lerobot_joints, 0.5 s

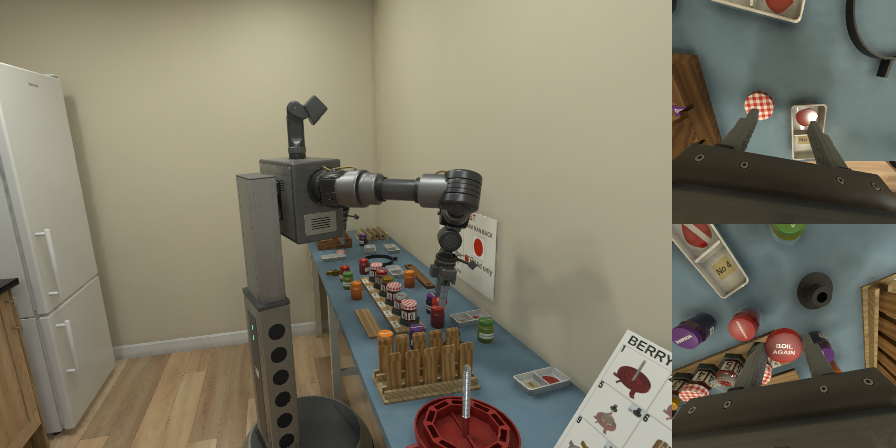R joints 96 63 -124 120 -65 -3 -9, 361 -407 136, -12 6 -99, -46 -89 0, 48. L joints 87 54 -123 64 -57 13 -106, 520 573 91, 0 0 -100, -51 -86 1, 68. Torso joints 816. Base. Camera -492 -1348 692, 44 87 -22, 89 -46 -5
{"right_j1.pos": 96.3, "right_j2.pos": 63.0, "right_j3.pos": -123.9, "right_j4.pos": 119.5, "right_j5.pos": -65.0, "right_j6.pos": -3.4, "right_j7.pos": -9.1, "right_grip.pos": 44, "left_j1.pos": 86.9, "left_j2.pos": 53.6, "left_j3.pos": -122.6, "left_j4.pos": 63.9, "left_j5.pos": -57.2, "left_j6.pos": 13.3, "left_j7.pos": -106.1, "left_grip.pos": 62, "t1.pos": 816.2, "forward.pos": 0.0, "left.pos": 0.0, "turn_left.pos": 0.0}

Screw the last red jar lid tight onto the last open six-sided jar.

{"right_j1.pos": 96.4, "right_j2.pos": 49.2, "right_j3.pos": -124.9, "right_j4.pos": 129.5, "right_j5.pos": -68.1, "right_j6.pos": -8.8, "right_j7.pos": -35.9, "right_grip.pos": 33, "left_j1.pos": 78.0, "left_j2.pos": 47.6, "left_j3.pos": -125.4, "left_j4.pos": 43.6, "left_j5.pos": -50.7, "left_j6.pos": 23.7, "left_j7.pos": -112.9, "left_grip.pos": 62, "t1.pos": 814.8, "forward.pos": 0.0, "left.pos": 0.0, "turn_left.pos": 0.0}
